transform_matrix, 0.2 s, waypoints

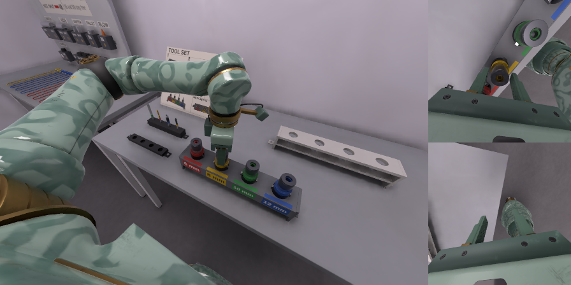R 314 -403 1053, 0 0 -100, -92 -40 0, 55. L 407 144 991, 0 0 -100, -94 -35 0, 47. Base. Head 28 46. Camera 164 38 1309, 61 33 -72, 48 -88 0
right matrix: 0.396 -0.918 -0.004 0.314 -0.918 -0.396 -0.002 -0.403 0.000 0.004 -1.000 1.053; gripper: 0.055
left matrix: 0.354 -0.935 0.002 0.407 -0.935 -0.354 0.001 0.144 0.000 -0.002 -1.000 0.991; gripper: 0.047
base: 0.000 0.000 0.000
head: 0.497 0.799

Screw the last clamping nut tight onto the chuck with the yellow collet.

right matrix: 0.396 -0.918 0.001 0.314 -0.918 -0.396 0.005 -0.402 -0.004 -0.003 -1.000 1.053
left matrix: 0.519 -0.855 0.002 0.408 -0.855 -0.519 0.001 0.144 0.000 -0.002 -1.000 0.992
base: 0.000 0.000 -0.001
head: 0.495 0.799
